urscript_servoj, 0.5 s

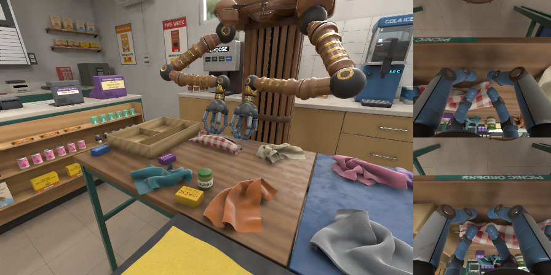R joints 60 63 -139 142 15 -89 52, 384 -149 41, 37 0 -93, 66 71 26, 37, tips 0 -29 179, 28 0 179, 0 28 179, -28 0 179. L joints 37 57 -128 135 21 -98 63, 384 28 42, 36 0 -93, -66 71 -26, 38, tips 0 29 179, 28 0 179, 0 -29 179, -28 0 179. Torso joints 435. Base. Camera 1256 401 391, -77 -53 -36, -56 83 -2
servoj([1.0459, 1.0951, -2.4198, 2.4759, 0.2531, -1.5616, 0.8993]) # right
rq_move(206) # right
set_thumb([0.000, -0.029, 0.179]) # right
set_index([0.028, 0.000, 0.179]) # right
set_middle([0.000, 0.028, 0.179]) # right
set_ring([-0.028, 0.000, 0.179]) # right
servoj([0.6377, 0.9896, -2.2262, 2.3550, 0.3677, -1.7149, 1.0930]) # left
rq_move(206) # left
set_thumb([0.000, 0.029, 0.179]) # left
set_index([0.028, 0.000, 0.179]) # left
set_middle([0.000, -0.029, 0.179]) # left
set_ring([-0.028, 0.000, 0.179]) # left
set_torso([0.435])
set_base([0.000, 0.000, 0.0000])

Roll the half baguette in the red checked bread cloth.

servoj([1.0345, 1.1244, -2.1882, 2.4917, 0.6766, -1.6024, 0.8004]) # right
set_index([0.029, 0.000, 0.179]) # right
set_ring([-0.029, 0.000, 0.179]) # right
servoj([0.6659, 1.0007, -2.0289, 2.3680, 0.7173, -1.7303, 0.9858]) # left
rq_move(205) # left
set_thumb([0.000, 0.028, 0.179]) # left
set_base([0.000, 0.000, 0.0001])
